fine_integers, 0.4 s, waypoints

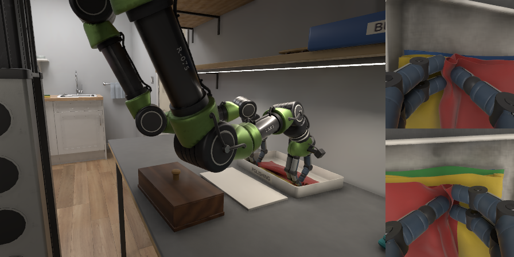R 648 -86 828, 2 0 -100, -100 2 -2, 0, tips 0 -9 145, 12 9 146, -12 6 147. L 646 116 827, 3 0 -100, 100 0 3, 3, tips 0 10 147, 12 -12 148, -12 -10 147. Base. Camera 6 -589 1147, 44 88 -20, 90 -45 1
64829,-8603,82762,-21841,22385,-285,0,0,-915,14538,1151,871,14644,-1152,580,14691,64648,11588,82730,22032,22087,293,336,0,960,14686,1151,-1175,14816,-1151,-997,14702,0,0,0

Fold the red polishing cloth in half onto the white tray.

64837,-8602,82806,-21804,22363,-303,34,0,-501,14573,1152,180,14696,-1152,37,14644,64641,11642,82718,22039,22092,285,0,0,838,14523,1152,-751,14679,-1151,-146,14639,4,-2,0
